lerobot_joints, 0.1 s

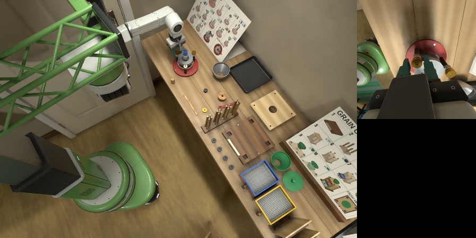R joints -76 64 89 86 -64 -89 -95, 763 227 101, 0 0 -100, 100 -9 0, 35. Torso joints 510. Base. Camera 295 -491 1203, 19 32 -93, 80 -60 -4
{"j1.pos": -76.5, "j2.pos": 63.6, "j3.pos": 89.1, "j4.pos": 86.5, "j5.pos": -63.6, "j6.pos": -89.3, "j7.pos": -95.0, "grip.pos": 37, "t1.pos": 510.2, "forward.pos": 0.0, "left.pos": 0.0, "turn_left.pos": 0.0}

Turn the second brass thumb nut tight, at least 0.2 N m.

{"j1.pos": -76.7, "j2.pos": 60.2, "j3.pos": 85.2, "j4.pos": 87.0, "j5.pos": -59.7, "j6.pos": -92.6, "j7.pos": -121.0, "grip.pos": 37, "t1.pos": 510.4, "forward.pos": 0.1, "left.pos": -0.3, "turn_left.pos": 0.0}
